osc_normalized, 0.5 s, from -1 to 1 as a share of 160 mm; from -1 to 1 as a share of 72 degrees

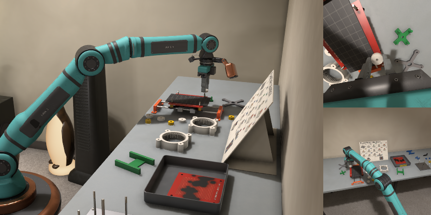R 1016 32 105, 0 0 -100, 62 78 0, 31. Base. Camera 358 -1676 687, 23 91 -35, 97 -24 2

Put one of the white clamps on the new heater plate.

[-0.004, -0.008, -0.032, 0.000, 0.000, 0.000, 0.52, 0.000, 0.000, 0.000]
